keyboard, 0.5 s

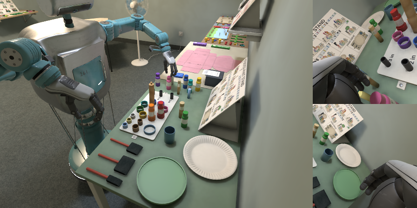R -211 345 398, 0 100 0, 100 0 -7, 41, tips 15 19 124, 21 75 126, 4 75 125. L 79 536 1034, 0 100 0, -59 1 81, 40, tips 15 -19 125, 21 -74 125, 4 -75 125. Base. Camera 1419, -1 61 79, 100 1 0

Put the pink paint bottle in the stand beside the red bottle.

L> a2 f28 x18 thumb 0 -7 0 index 0 8 0 middle 0 6 0
